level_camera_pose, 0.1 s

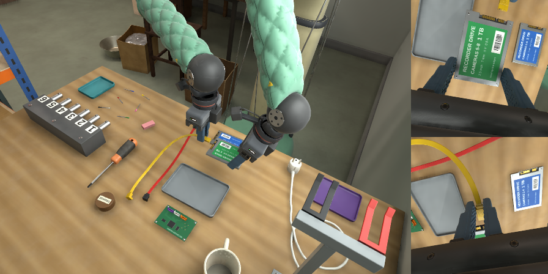R 16 547 527, 0 100 1, 49 -1 87, 13. L 114 544 455, -36 91 20, 49 0 87, 69. Camera 660, 3 72 69, 100 -4 0
R504637382500600501549499587013 L529636364464591520549500587069

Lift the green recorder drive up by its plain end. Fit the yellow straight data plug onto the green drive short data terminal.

R504637382500600501549499587000 L529636364464591520549500587055
